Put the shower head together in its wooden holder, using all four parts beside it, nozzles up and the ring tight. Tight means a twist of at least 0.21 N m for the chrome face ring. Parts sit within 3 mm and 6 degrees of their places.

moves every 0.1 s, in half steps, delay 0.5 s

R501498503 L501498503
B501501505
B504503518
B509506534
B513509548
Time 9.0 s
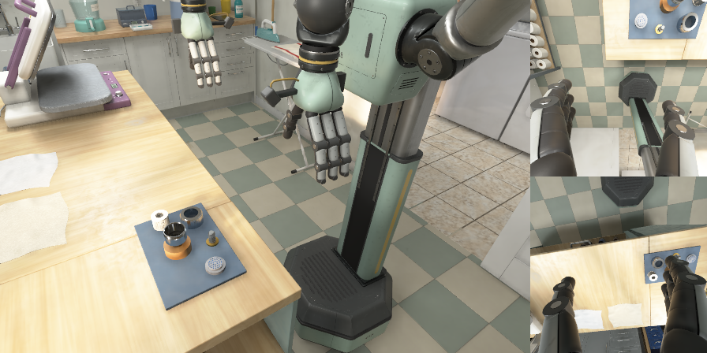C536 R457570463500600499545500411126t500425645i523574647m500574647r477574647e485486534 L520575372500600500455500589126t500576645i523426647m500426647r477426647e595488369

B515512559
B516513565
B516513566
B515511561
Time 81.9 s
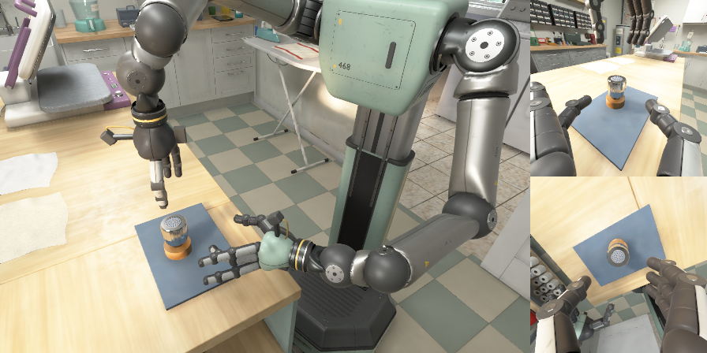C536 R449603382500600500484500599081t500450645i523548647m500549647r477548647e467515453 L483626367410512541541500591079t500549645i523399631m500452647r477397629e611617378

hold
hold
hold
hold
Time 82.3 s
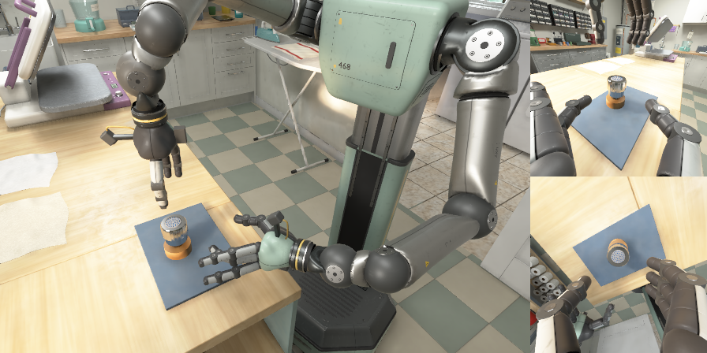C536 R449603382500600500484500599081t500450645i523548647m500549647r477548647e467515453 L483626367410512541541500591079t500549645i523399631m500452647r477397629e611617378

done
